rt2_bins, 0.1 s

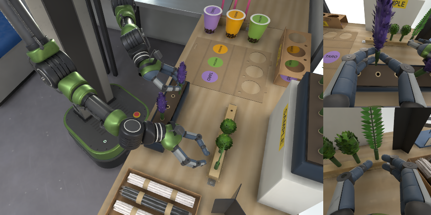R 768 -80 840, 91 22 -34, 23 -97 0, 20, tips 0 -19 145, 12 18 147, -12 18 146. L 552 56 902, 88 31 -37, 33 -94 0, 5, tips 0 12 144, 12 -10 146, -12 -10 146. Base. Camera 901 -387 1524, -42 43 -80, 73 68 -3

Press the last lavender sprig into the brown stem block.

0 130 129 127 128 128 128 213 128 128 128 128 128 128 128 128 128 126 126 127 128 128 128 255 128 128 128 128 128 128 128 128 128 128 128 128
